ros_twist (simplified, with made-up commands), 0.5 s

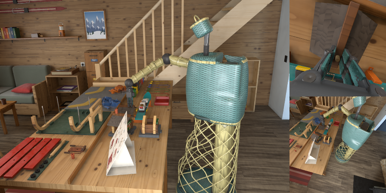R 820 -68 95, 0 -1 -100, 33 -95 1, 22. Base. Camera -394 1870 951, 45 -83 -32, -89 -46 -4

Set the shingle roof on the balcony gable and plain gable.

twist: {linear: {x: 0.044, y: 0.025, z: 0.236}, angular: {x: 0.01, y: -0.01, z: -0.87}}
gripper: {position: 0.014}
cmd_vel: {linear: {x: 0.000, y: 0.000}, angular: {z: 0.000}}
